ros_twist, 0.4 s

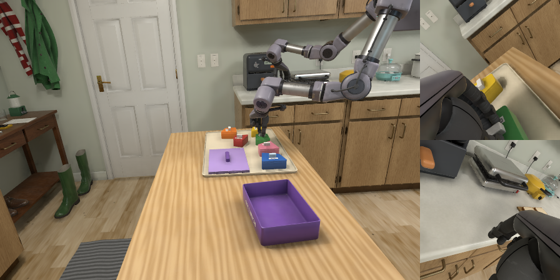R 586 -422 180, 5 -2 -100, -32 -95 0, 96, tips 15 -12 123, 26 105 124, 5 106 125, -16 106 122, -40 102 103. L 481 258 56, 3 -6 -100, -46 89 -7, 11, tips 16 -30 124, 21 -56 125, 5 -55 126, -11 -40 66, -27 -37 59. Base. Camera 130 1378 475, 46 -81 -36, -88 -47 -6

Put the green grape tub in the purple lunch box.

right_twist: {linear: {x: 0.000, y: 0.000, z: 0.000}, angular: {x: 0.00, y: 0.00, z: 0.00}}
right_gripper: {position: 0.096}
right_thumb: {thumb_x: 0.000, thumb_y: 0.000, thumb_z: 0.000}
right_index: {index_x: 0.000, index_y: 0.000, index_z: 0.000}
right_middle: {middle_x: 0.000, middle_y: 0.000, middle_z: 0.000}
right_ring: {ring_x: 0.000, ring_y: 0.000, ring_z: 0.000}
right_little: {little_x: 0.000, little_y: 0.000, little_z: 0.000}
left_twist: {linear: {x: 0.000, y: 0.000, z: 0.000}, angular: {x: 0.00, y: 0.00, z: 0.00}}
left_gripper: {position: 0.000}
left_thumb: {thumb_x: 0.006, thumb_y: -0.053, thumb_z: -0.015}
left_index: {index_x: -0.002, index_y: 0.019, index_z: -0.009}
left_middle: {middle_x: 0.000, middle_y: 0.017, middle_z: -0.012}
left_ring: {ring_x: 0.000, ring_y: 0.000, ring_z: -0.007}
left_little: {little_x: 0.000, little_y: 0.000, little_z: -0.005}
cmd_vel: {linear: {x: 0.000, y: 0.000}, angular: {z: 0.000}}
